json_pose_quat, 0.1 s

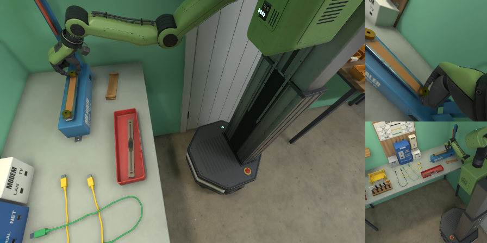R 709 -285 925, 0 -20 -98, 100 -3 0, 14, tips 13 26 124, 15 67 125, 6 44 65, -10 41 57. Base. Camera 506 366 1419, -22 -50 -84, -94 35 4
{"arm": {"position": [0.709, -0.285, 0.925], "rotation": [0.071, 0.713, 0.694, -0.072], "gripper": 0.014, "thumb": [0.013, 0.026, 0.124], "index": [0.015, 0.067, 0.125], "middle": [0.006, 0.044, 0.065], "ring": [-0.010, 0.041, 0.057]}, "base": [0.000, 0.000, 0.000]}

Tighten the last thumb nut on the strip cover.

{"arm": {"position": [0.709, -0.284, 0.925], "rotation": [0.131, 0.640, 0.750, -0.109], "gripper": 0.019, "thumb": [0.014, 0.023, 0.124], "index": [0.015, 0.069, 0.125], "middle": [0.006, 0.045, 0.068], "ring": [-0.010, 0.040, 0.062]}}
